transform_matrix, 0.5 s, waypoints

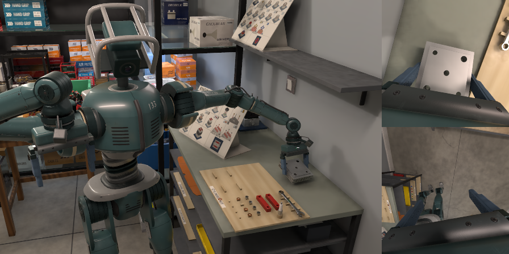R 360 -297 418, 0 0 -100, 0 -100 0, 110. L 251 717 48, 27 -6 -96, -23 -97 -1, 108. Base. Camera 1101 -457 842, -75 52 -40, 57 82 1
right matrix: 1.000 0.000 -0.002 0.360 0.000 -1.000 -0.001 -0.297 -0.002 0.001 -1.000 0.418; gripper: 0.110
left matrix: 0.934 -0.228 0.275 0.251 -0.221 -0.974 -0.056 0.717 0.280 -0.009 -0.960 0.048; gripper: 0.108
base: 0.000 0.000 0.000

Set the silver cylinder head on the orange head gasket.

right matrix: 1.000 0.000 -0.001 0.360 0.000 -1.000 0.000 -0.298 -0.001 0.000 -1.000 0.418
left matrix: 0.957 -0.281 -0.065 0.246 -0.280 -0.960 0.031 0.710 -0.072 -0.011 -0.997 0.068; gripper: 0.098
